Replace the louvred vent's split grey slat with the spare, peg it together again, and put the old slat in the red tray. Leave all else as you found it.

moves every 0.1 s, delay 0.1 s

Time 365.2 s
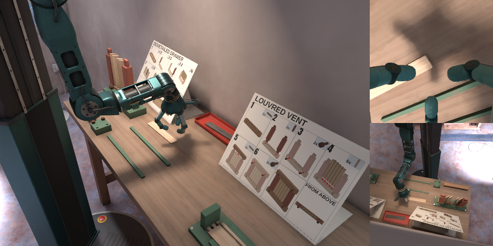C534 R486668493500600500459500409043t500470640i526515636m474515636e420610447

Rt500502497i497498499m503498499
Rt500510494i489494494m511494494
Rt500501497i501501501m499501501
hold
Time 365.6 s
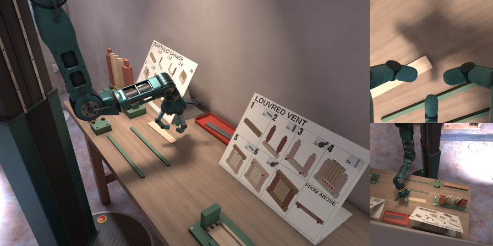C534 R486668493500600500459500409033t500473637i520512633m480512633e420610447

hold
hold
hold
R500514501
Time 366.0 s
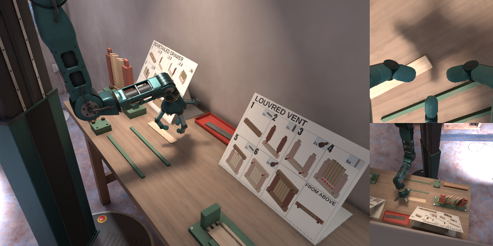C534 R486668493500600500459500409045t500469636i527515636m473515637e420610447

R500528501
R500532500
R500527500
R500522500
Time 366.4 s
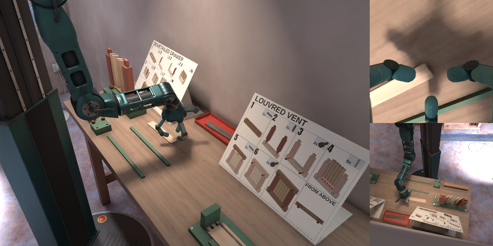C534 R486678494499600500459499409046t500469636i527515636m473516637e421610447

R500517500
R500510500
hold
hold
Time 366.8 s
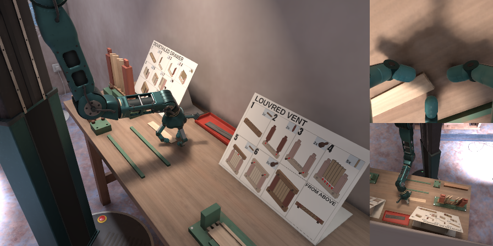C534 R486684494500600500459500409046t500469636i527515636m473516637e422610448

hold
R500500500500499500500
hold
R500502500
R500504499
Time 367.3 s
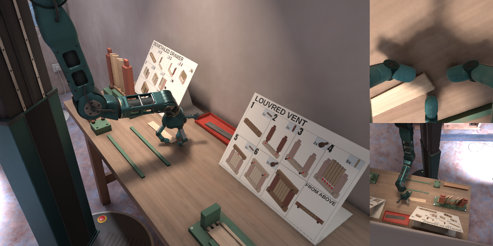C534 R486684494500600500460500408046t500469636i527515636m473516637e422610448

R500505500
R500506500
R500506500
R500505500
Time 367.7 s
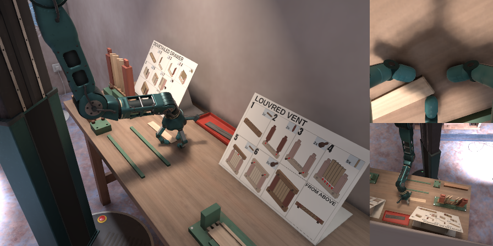C534 R485686494500600500460500408045t500469636i527515636m473516636e423610448

R500500500
hold
hold
hold
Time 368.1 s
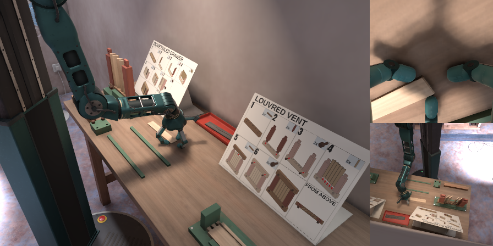C534 R486686494500600500460500408046t500469636i527516636m473516636e423610448

hold
hold
R501500500499500499500t500502500i497498500m503498500
R501500500498500498500t500508500i496498500m504498500
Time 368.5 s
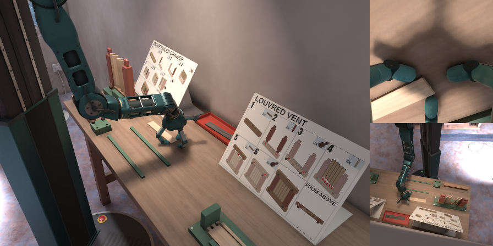C534 R486686494500600500460500408046t500469636i527515636m473516636e423610448

Rt500510500i496498500m504498500
Rt500505500i496498500m504498500
Rt500498500i496498500m501500500
Ri496498500
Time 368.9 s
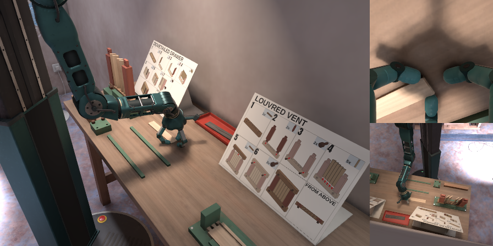C534 R486686494502600498460499408036t500475637i522513636m476514637e422610448

Rt500500499i499499499m502499499
Rt500503498i497498497m505497497
Ri498499498m505497498
Rt500504499i498499499
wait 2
R499500500
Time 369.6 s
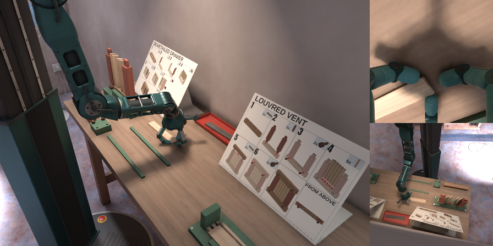C534 R486686494502600498460499408032t500474637i518510634m477514637e422610448

hold
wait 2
R500496500501500501500
R500490500502500502500
R500484501504500503500
